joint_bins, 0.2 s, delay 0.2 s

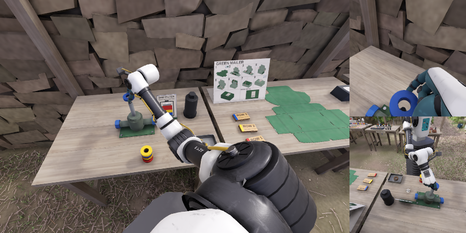R joints 35 16 90 19 -79 38, 627 -303 262, 22 42 -88, 89 -46 0, 33, tips 15 14 124, 15 79 125, 6 45 62, -10 42 56, -22 42 51. Torso joints 416. Head -45 47. Camera 51 -61 737, 47 -48 -74, -71 -70 0

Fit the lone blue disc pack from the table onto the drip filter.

123 127 124 127 137 126 48 128 128 128 128 128 128 128 128 128 128 128 128 128 128 128 128 128 128
